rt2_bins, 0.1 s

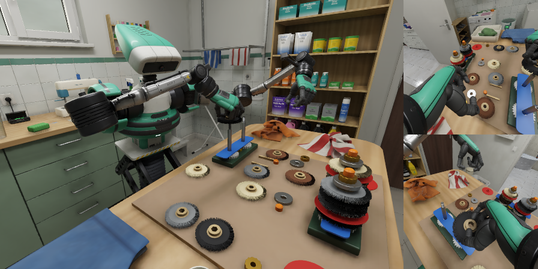R 412 121 200, -21 36 -91, 86 51 0, 14, tips 17 26 107, 18 66 108, 6 45 65, -10 42 57, -22 42 52. L 566 312 231, -27 -32 -91, -74 67 -1, 24, tips 17 -20 106, 17 -74 108, 6 -44 74, -10 -40 66, -21 -39 60. Base. Camera 859 -482 413, -66 66 -35, 71 70 -3

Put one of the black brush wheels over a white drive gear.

0 127 130 124 128 128 128 255 128 128 128 128 128 128 128 128 128 128 128 128 128 128 128 128 128 128 128 128 128 191 128 128 128 128 128 128 128 128 128 128 128 128 128 128 128 128 128 128
